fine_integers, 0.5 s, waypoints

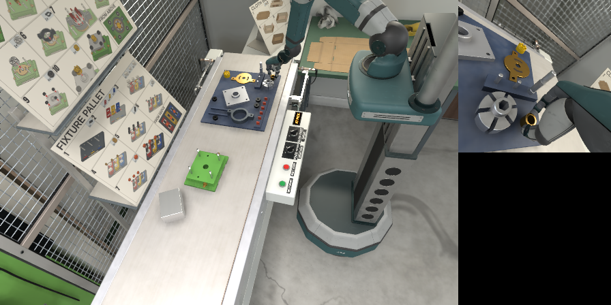R 483 -301 28, 0 0 -100, 80 -60 0, 9, tips 16 29 124, 15 62 125, 6 44 68. Base. Camera 295 967 1077, 23 -56 -79, -97 -22 -12
48347,-30058,2842,-28102,-13977,7,893,1564,2894,12397,1550,6179,12511,644,4395,6768,0,0,0

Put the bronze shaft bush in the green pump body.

49227,-27365,9175,-27736,-14810,-30,0,1728,4424,11928,1790,4662,12004,648,4397,6328,0,0,0
